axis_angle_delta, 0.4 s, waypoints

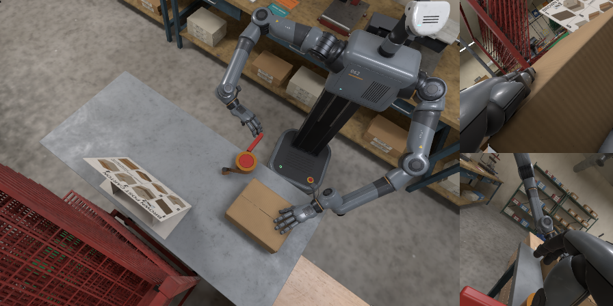R 357 -376 160, 12 42 -90, 28 86 43, 91, tips 17 -7 123, 28 100 125, 6 100 125, -17 100 121. L 667 -40 51, 35 -26 -90, -73 54 -43, 28, tips 56 -104 73, 33 -143 96, 6 -153 101, -22 -145 96. Base. Camera 1035 -256 1299, -40 -12 -91, -42 90 7

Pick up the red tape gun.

right position: -1.1 0.3 -4.9; rotation: 0.34 -0.12 0.93 7.5; gripper: 9.1; thumb: 0.0 0.0 0.0; middle: 0.0 0.1 0.0; ring: 0.0 0.0 0.0
left position: 0.0 0.1 -1.2; rotation: 0.61 0.78 -0.10 2.2; gripper: 1.3; thumb: -0.3 0.0 0.0; index: -0.1 0.5 0.6; middle: 0.0 0.6 0.7; ring: 0.0 0.2 0.2
base: 0.0 0.0 0.0
